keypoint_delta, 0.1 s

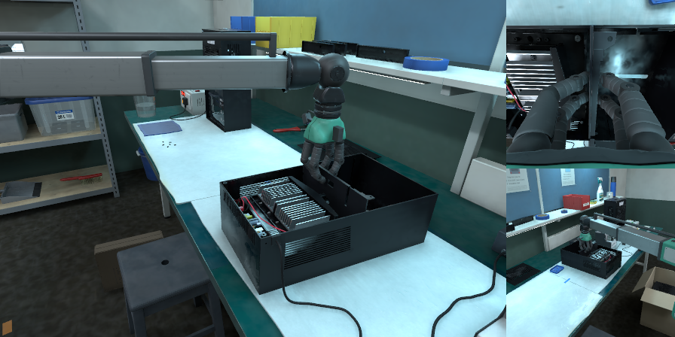R 169 352 695, 0 100 -2, 90 1 44, 0, tips 18 -6 145, 18 6 145, -18 5 146, -18 -7 146. Camera 1267, 0 44 90, 100 -1 0

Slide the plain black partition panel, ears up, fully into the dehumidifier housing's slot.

R500528500t500532477i500456462m500454458r500545462
